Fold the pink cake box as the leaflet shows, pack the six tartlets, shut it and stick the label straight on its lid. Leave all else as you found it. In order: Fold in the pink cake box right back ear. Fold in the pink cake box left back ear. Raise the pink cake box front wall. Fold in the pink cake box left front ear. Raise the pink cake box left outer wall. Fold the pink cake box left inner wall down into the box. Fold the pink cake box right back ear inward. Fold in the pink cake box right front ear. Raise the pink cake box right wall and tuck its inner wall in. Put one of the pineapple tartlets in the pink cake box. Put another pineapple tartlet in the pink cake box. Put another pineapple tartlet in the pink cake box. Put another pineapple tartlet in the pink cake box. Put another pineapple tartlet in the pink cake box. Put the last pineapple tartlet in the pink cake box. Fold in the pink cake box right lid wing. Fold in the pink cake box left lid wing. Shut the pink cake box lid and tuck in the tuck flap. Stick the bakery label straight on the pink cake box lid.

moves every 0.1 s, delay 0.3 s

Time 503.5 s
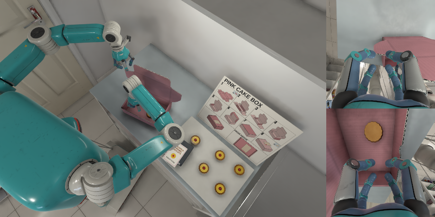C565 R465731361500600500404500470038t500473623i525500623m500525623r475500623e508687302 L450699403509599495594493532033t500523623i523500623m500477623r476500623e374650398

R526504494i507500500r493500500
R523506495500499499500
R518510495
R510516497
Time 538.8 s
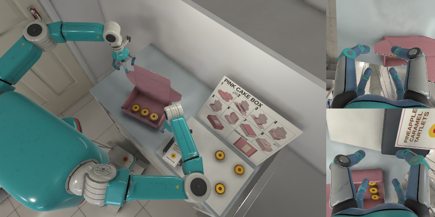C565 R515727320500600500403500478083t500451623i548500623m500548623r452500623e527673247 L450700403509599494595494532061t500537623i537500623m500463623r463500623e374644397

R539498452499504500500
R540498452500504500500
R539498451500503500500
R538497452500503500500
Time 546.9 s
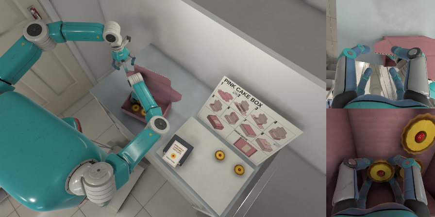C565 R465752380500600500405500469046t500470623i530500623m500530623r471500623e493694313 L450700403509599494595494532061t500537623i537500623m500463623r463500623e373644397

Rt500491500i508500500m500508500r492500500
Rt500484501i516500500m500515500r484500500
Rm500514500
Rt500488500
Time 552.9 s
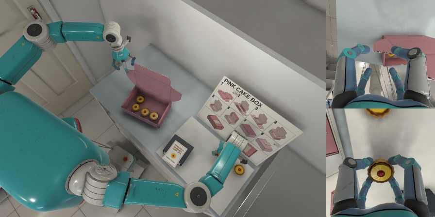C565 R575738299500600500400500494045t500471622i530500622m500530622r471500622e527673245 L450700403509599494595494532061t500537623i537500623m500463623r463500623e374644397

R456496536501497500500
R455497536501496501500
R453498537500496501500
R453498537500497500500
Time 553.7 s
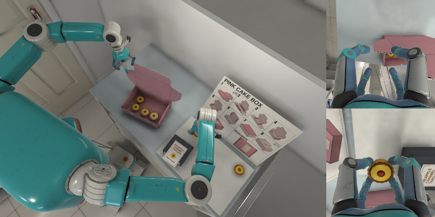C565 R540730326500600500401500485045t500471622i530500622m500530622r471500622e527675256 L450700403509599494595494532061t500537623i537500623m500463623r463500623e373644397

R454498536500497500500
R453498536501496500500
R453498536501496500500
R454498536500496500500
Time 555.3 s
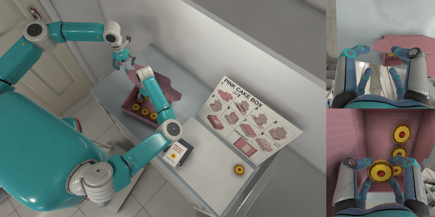C565 R479731374500600500405500469045t500471622i530500622m500530622r471500622e506685306 L450700403509599494595494532061t500537623i537500623m500463623r463500623e373644397

R499542499i491501498m500490497r509501498
R499539499500500500500
R499528499
R499515499
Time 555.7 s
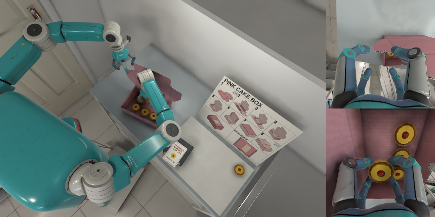C565 R479741374500600500405500470045t500471622i530500622m500530622r471500622e504690306 L450700403509599494595494532061t500537623i537500623m500463623r463500623e373644397

R499506499
Ri491501497r509501497
R500498499i491501497r509501497
Ri491501497r509501497
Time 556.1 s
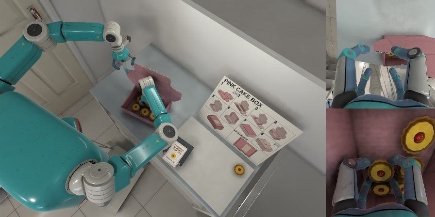C565 R479752374500600500405500470045t500471622i530500622m500530622r471500622e501694305 L450700403509599494595494532061t500537623i537500623m500463623r463500623e373644397

Ri491501497r509501497
Ri491501497r509501497
Rt500503499i495501499m500495499r504501499
Rt500501500i500500501m500499500r500500501
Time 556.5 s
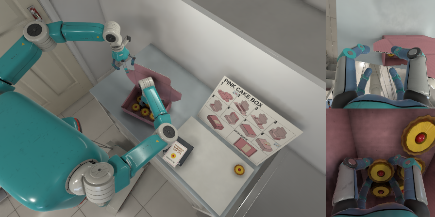C565 R479752374500600500405500470045t500471622i530500622m500530622r471500622e502694305 L450700403509599494595494532061t500537623i537500623m500463623r463500623e373644397

Rt500498500i502500500m500501500r499500500
Rt500497500i503500500m500503500r498500500
Rt500496500i503500500m500504500r496500500
Rt500492500i508500500m500508500r491500500
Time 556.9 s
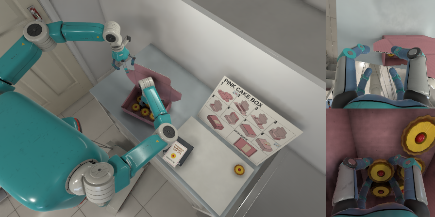C565 R479752374500600500405500470047t500470622i531500623m500531623r470500623e502694305 L450700403509599494595494532061t500537623i537500623m500463623r463500623e373644397

Rt500485500i515500500m500516500r484500500
Rt500486500i514500500
Rt500488500m500510500r490500500
Rt500492500r495500500
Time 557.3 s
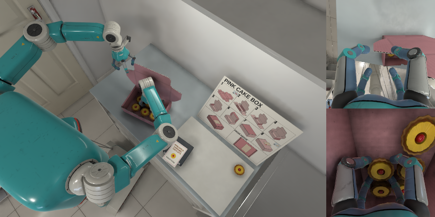C565 R479752374500600500405500470059t500464622i536500623m500536623r464500623e502694305 L450700403509599494595494532061t500537623i537500623m500463623r463500623e373644397

hold
hold
Rt500498501
R500498500t500499501
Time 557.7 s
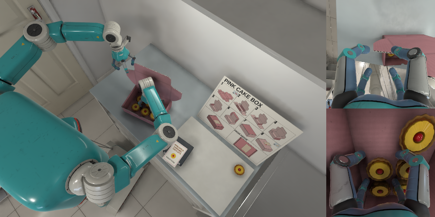C565 R479752374500600500405500470084t500450623i548500623m500548623r452500623e502694305 L450700403509599494595494532061t500537623i537500623m500463623r463500623e373644397

R500483500t500500501
R500458500t500502500
R506448495t500503500
R515455487500501499500r499500500
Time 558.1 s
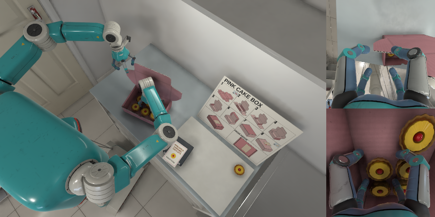C565 R479752374500600500405500470087t500448623i548500623m500548623r452500623e502693305 L450700403509599494595494532061t500537623i537500623m500463623r463500623e373644397

R526470477500502499500
R538484468500503500500
R545495462500503499500
R548498459500503499500
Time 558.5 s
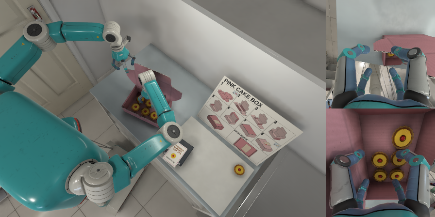C565 R484732371501600501405501470084t500450624i548500623m500548623r452500623e510685301 L450700403509599494595494532061t500537623i537500623m500463623r463500623e373644397

R548498459500503499500
R548498459499503499500
R547499459499503498500
R548499459500503498500
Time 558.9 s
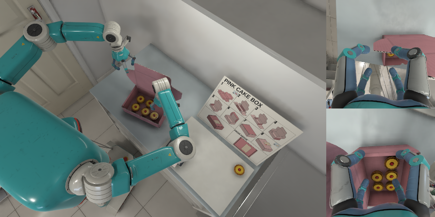C565 R504730354502600501403502475084t500451624i548500623m500548623r451500623e521683281 L450700403509599494595494532061t500537623i537500623m500463623r463500623e373644397

R548499458500503499500
R548498458500503499500
R548498459500503498500
R548498459500503498500e501483467
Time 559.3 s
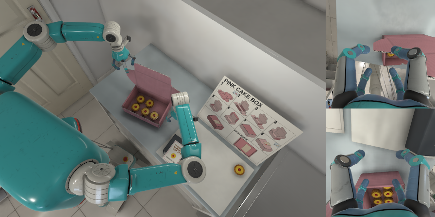C565 R526730337504600501402504480084t500451624i548500623m500548623r451500623e526678261 L450700403509599494595494532061t500537623i537500623m500463623r463500623e373644397

R547498459500503499500e500483472
R548498459500503499500
R548499458500503498500
R548498458500503498500
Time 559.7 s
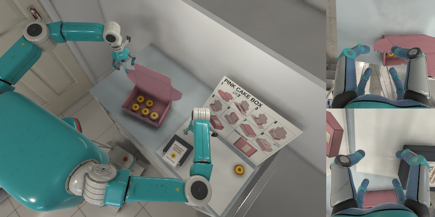C565 R547730319506600501401506484084t500451624i548500623m500548623r451500623e527671247 L450700403509599494595494532061t500537623i537500623m500463623r463500623e373644397

R547498459500503499500
R547498459500503499500
R546499459500503498500
R546500459500503498500
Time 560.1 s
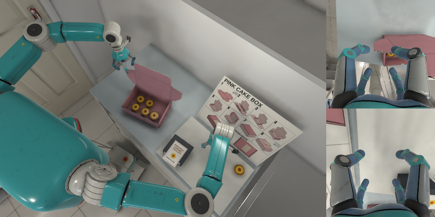C565 R569730301508600501401508489084t500451624i548500623m500548623r451500623e526667240 L450700403509599494595494532061t500537623i537500623m500463623r463500623e373644397

R541507464499503499500
R532518472499502499500
R520519482
R508509492
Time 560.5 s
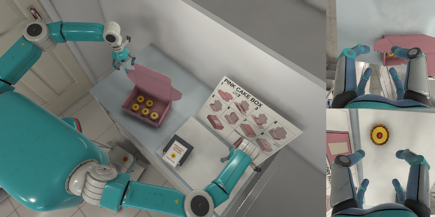C565 R590731284509600501401509494084t500451624i548500623m500548623r451500623e527669243 L450700403509599494595494532061t500537623i537500623m500463623r463500623e373644397

R501500498
hold
hold
R502515503t500508499i491500500m500491500r508500500
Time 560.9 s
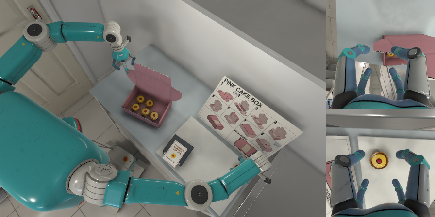C565 R598737278510599500401510495084t500451624i548500623m500548623r451500623e527673248 L450700403509599494595494532061t500537623i537500623m500463623r463500623e373644397

R503530505t500511499i488500500m500487500r512500500
R502531504t500511500i488500500r512500500
R500523500t500512500i488500500m500488500r512500500
R499512499t500511500i488500500m500488500r512500500
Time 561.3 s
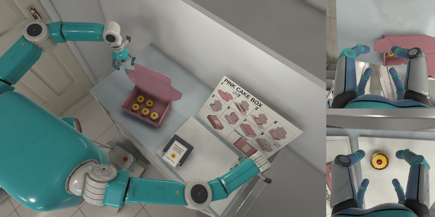C565 R599742279510599501401510495077t500454623i545500623m500545623r454500623e526677254 L450700403509599494595494532061t500537623i537500623m500463623r463500623e373644397

Rt500501500i498500500m500498500r503500500
Rt500505499i492500498m500493499r508500498
Rt500508497i488500496m500489497r512500496
hold
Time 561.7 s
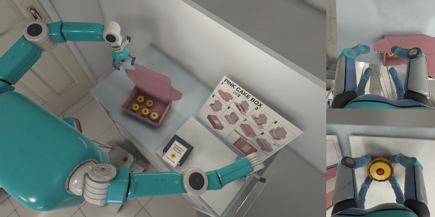C565 R599751280511599501401511495050t500468623i531500623m500531623r468500623e526680260 L450699403509599494595494532061t500537623i537500623m500463623r463500623e373644397

Rt500507498m500489497
hold
hold
hold
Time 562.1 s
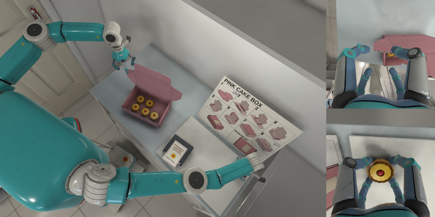C565 R599751280511599500401511495047t500469622i530500622m500530622r470500622e526680260 L450700403509599494595494532061t500537623i537500623m500463623r463500623e373644397

R500498499
R500493499
R500485499
R500471500
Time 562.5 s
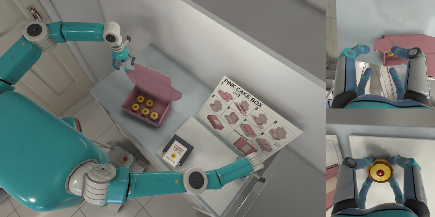C565 R599751280511599500401511495046t500470622i529500622m500529622r470500622e526680260 L450700403509599494595494532061t500537623i537500623m500463623r463500623e373644397

R498459501
R491458508
R482466517501499500500e501479475
R470479526501498500500
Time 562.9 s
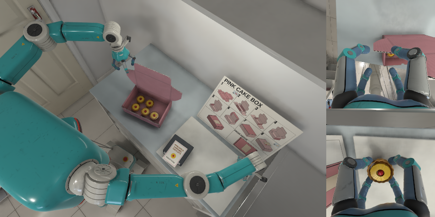C565 R599742280511599500401511495046t500470622i529500622m500529622r470500622e527675252 L450700403509599494595494532061t500537623i537500623m500463623r463500623e374644397

R461490534500497500500
R457495538500496500500
R455497539501496500500
R454498539501497501500
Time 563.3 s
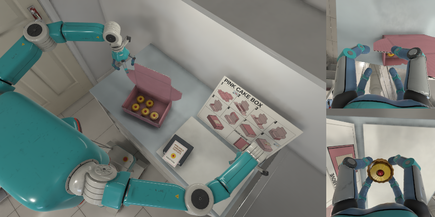C565 R589731289511599501401511493046t500470622i529500622m500529622r470500622e527668242 L450700403508599494595494532061t500537623i537500623m500463623r463500623e374644397

R454499540501497501500
R456498540500497500500
R455498539500497500500
R454498539501496501500
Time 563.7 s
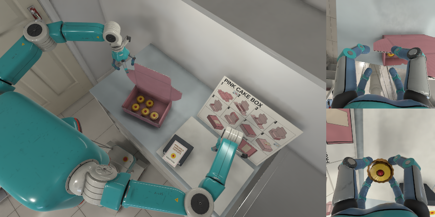C565 R568730306511599501401511488046t500470622i529500622m500529622r470500622e527669243 L450700403509599494595494532061t500537623i537500623m500463623r463500623e374644397

R455499539501496501500e501508526
R455498539500497500500
R454498539500497500500
R454499539501496501500
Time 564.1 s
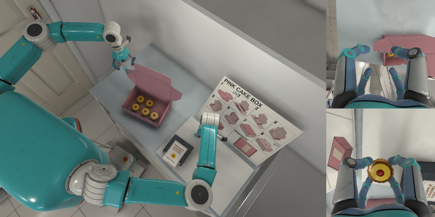C565 R548731323510599502402510482046t500470622i529500622m500529622r470500622e527673252 L450700403509599494595494532061t500537623i537500623m500463623r463500623e373644397

R454498539501496501500
R454498538500497500500
R454498539500497500500
R454498539500497500500
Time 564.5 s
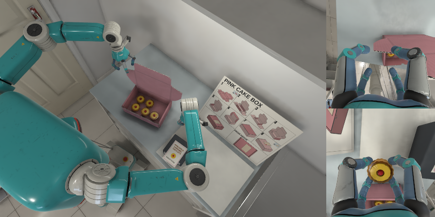C565 R528731340510599503403510477046t500470622i529500622m500529622r470500622e525679268 L450700403509599494595494532061t500537623i537500623m500463623r463500623e373644397

R455498538500497500500
R454499538500496500500
R457499536501496500500
R473498521
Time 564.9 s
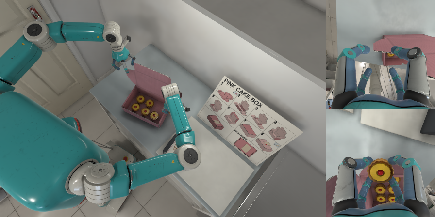C565 R508730357510599503404510472046t500470622i529500622m500529622r470500622e519682288 L450700403509599494595494532061t500537623i537500623m500463623r463500623e373644397

R491498505
R500498499
hold
hold
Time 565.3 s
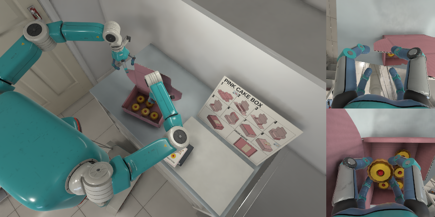C565 R493730369510599503406511469046t500470622i529500622m500529622r470500622e512683299 L450700403509599494595494532061t500537623i537500623m500463623r463500623e373644397

hold
R500499499
R500499498
hold
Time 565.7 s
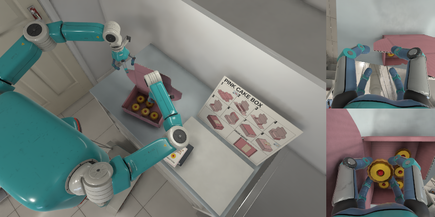C565 R494730369510599504406510469046t500470622i529500622m500529622r470500622e512683299 L450700403509599494595494532061t500537623i537500623m500463623r463500623e373644397

hold
hold
R499516498
R498533496
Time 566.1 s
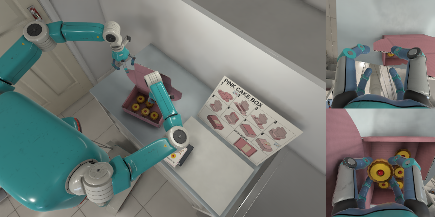C565 R494731369510599504406510469046t500470622i529500622m500529622r470500622e512684299 L450700403509599494595494532061t500537623i537500623m500463623r463500623e373644397

R498540496
R499537498t500505499i490501497r510501497
R499528499i490501497r510501497
R499518499i490501498r510501498
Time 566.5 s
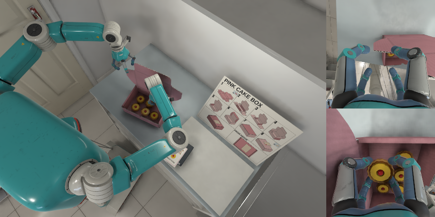C565 R494740368510599504406510469046t500470622i529500622m500529622r470500622e511689297 L450700403509599494595494532061t500537623i537500623m500463623r463500623e373644397

R500507499i490501498r509501498
Ri490501497r509501497
Ri490501497r509501497
R499499499i490501497r509501497
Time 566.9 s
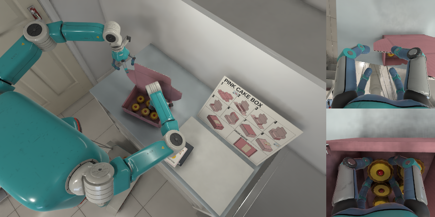C565 R494752368510599504406510469046t500469623i529500623m500529622r470500623e509693297 L450700403509599494595494532061t500537623i537500623m500463623r463500623e373644397

Ri491501497r509501498
Ri491501497r509501498
Rt500503500i495501499m500495499r505501499
Rt500501500i500500501m500499500r501500500
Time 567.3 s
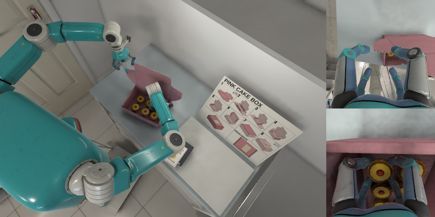C565 R493752368510599504406510469046t500469623i529500623m500529622r470500622e509693297 L450700403509599494595494532061t500537623i537500623m500463623r463500623e373644397

R500497499t500499500i501500500m500501500r499500500
Rt500497500i502500500m500503500r497500500
Rt500496500i503500500m500504500r496500500
Ri503500500
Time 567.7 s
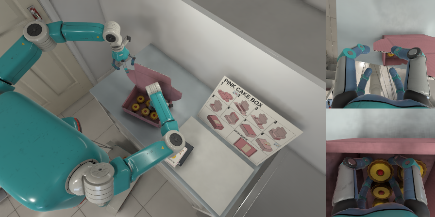C565 R493752368510599504406510469048t500469623i530500623m500530623r470500623e509693297 L450700403509599494595494532061t500537623i537500623m500463623r463500623e373644397

hold
Ri502500500r498500500
Ri503500500m500502500
Rt500499500r498500500
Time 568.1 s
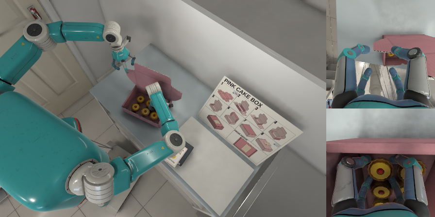C565 R494752368510599504406510469055t500465623i533500623m500534623r466500623e509693297 L450700403509599494595494532061t500537623i537500623m500463623r463500623e373644397

R499497500m500502500
R499494500
R499484499
R500470499
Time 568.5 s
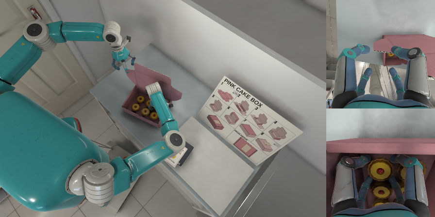C565 R494752368510599504406510469058t500464623i536500623m500535623r464500623e509693297 L450700403509599494595494532061t500537623i537500623m500463623r463500623e373644397

R500470500
R499485500
hold
R500499499
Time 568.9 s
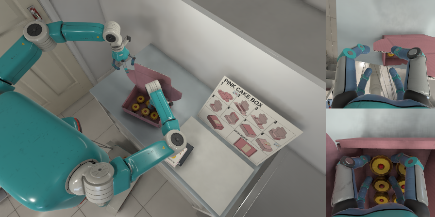C565 R494743368510599504406511469059t500464623i536500623m500536623r464500623e511689297 L450700403509599494595494532061t500537623i537500623m500463623r463500623e373644397

hold
R501485498t500508500i491500500m500492500r508500500 Lt500492500i491500500m500508500r509500500
R505462496499500501500t500512500i488500500m500489500r512500500 L499498500t500489500i488500500m500512500r512500500
R513449491499500502500t500512500i488500500m500489500r512500500 L500498501t500489500i488500500m500512500r512500500
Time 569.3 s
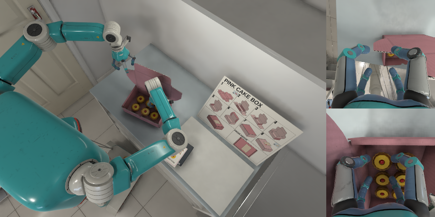C565 R493742368510599504406510469059t500464623i536500623m500536623r464500623e511689297 L450700403509599494595494532061t500537623i537500623m500463623r463500623e373644397

R522451484499500503500t500501500i498500499m500497500r503500500 L500498501t500499500i497500499m500502499r503500499
R530455479498500505500t500505498i492500497m500493498r507500497 L500498500499500500500t500496499i492500498m500507498r508500498
R535456478498500506500t500503500i496500500m500497500r503500500e518472478 L500498501t500498500i498500500m500502500r501500500
R535457485500500507500m500496500r504500500e515468483 L499498502t500496499i494500499m500506499r506500499
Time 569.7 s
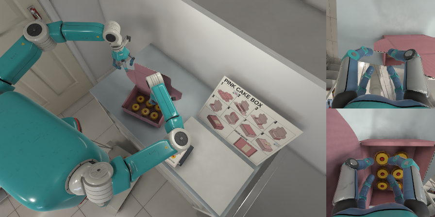C565 R498726366508600503405508469038t500475623i526500623m500527623r474500623e516680294 L450699404509599494595494532040t500527623i527500623m500473623r473500623e374644397

R534458497501500508500t500499501i501500501m500500501r499500501e508471493 L499498501t500494498i491500497m500509497r509500497
R530464513501500508500t500504499i494500498m500493498r506500498 L500498501t500501500i500500501m500499500r500500501
R525473530500500507500t500501500i498500500m500499500r501500500 L500498501499500501500t500498500i497500499m500502500r503500499
R515484530499500504500t500505498i493500498m500495498r506500498 L499499501t500501502i504500502m500497503r496500502
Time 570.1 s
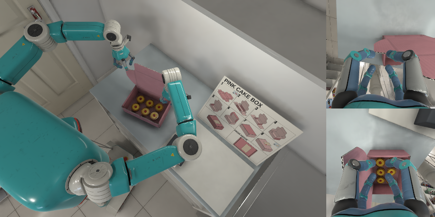C565 R513707358498600502405499468032t500478623i522500623m500523623r477500623e523667287 L450699404508599493595494532034t500524622i523500622m500477622r477500622e374644397

R505492515t500499500i502500501m500502501r499500501 L499498501t500500501i498500499m500501500r502500499
R500497502t500499501i503500501 Lt500500501i503500501m500499501r497500501
hold
R500499499500500500500m500501501r498500501
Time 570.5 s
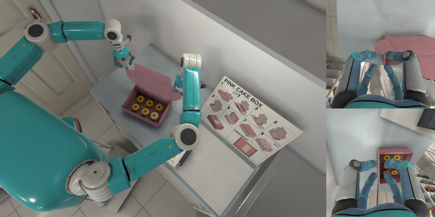C565 R521697369489599502406490468026t500480622i518500622m500520622r481500622e518661298 L450699405508599492595495532031t500523623i520500622m500478623r480500622e375645397

hold
hold
hold
hold
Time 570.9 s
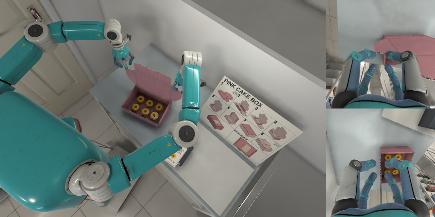C565 R522697369489599502406490468030t500478623i521500623m500522623r479500623e518661298 L450699405508599492595495532031t500523623i522500623m500478623r478500623e375645397

R499498499 L499499498
hold
hold
hold
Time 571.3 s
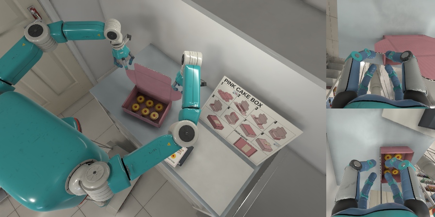C565 R522697369489599502406490468030t500478623i522500623m500522623r478500623e518661298 L450699405508599492595495532031t500523623i523500623m500478623r478500623e375645397

R498508499t500506500i495500500m500495500r505500500 L500507499t500495500i496500500m500504500r504500500
R497517500501500500500 L501516498501501499500
R497520500t500506500i495500500m500495500r505500500 L501520498t500495500i496500500m500505500r504500500
R497519500t500506500i495500500m500495500r505500500 L501520498t500495500i496500500m500505500r504500500
